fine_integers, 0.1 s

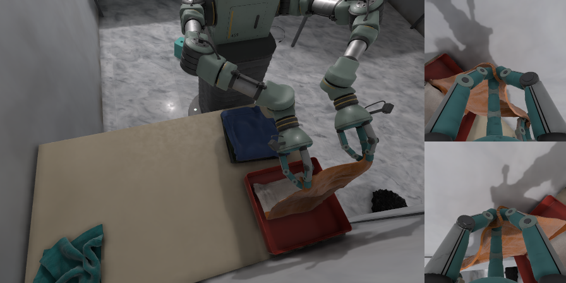R 823 -97 358, 96 -1 -27, -27 0 -96, 1, tips 0 -4 147, 7 9 148, -7 7 148. L 802 100 370, 96 0 -27, 27 0 96, 0, tips 0 8 147, 5 -6 147, -5 -7 147. Base. Camera 888 -405 897, -41 16 -90, 27 96 5
82254,-9691,35808,-14055,14150,-10691,99,0,-445,14749,684,875,14798,-727,676,14765,80205,9982,36951,14147,14044,10663,38,0,845,14693,474,-585,14733,-541,-666,14731,0,0,0

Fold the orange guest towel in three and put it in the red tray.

80983,-9756,35269,-14291,14378,-10512,3952,0,2478,12659,-2537,-1449,11697,2519,-1492,11735,79079,9973,36425,14316,14299,10422,3745,0,-1865,12838,-2758,1593,11621,2525,1466,11768,-2,-18,1
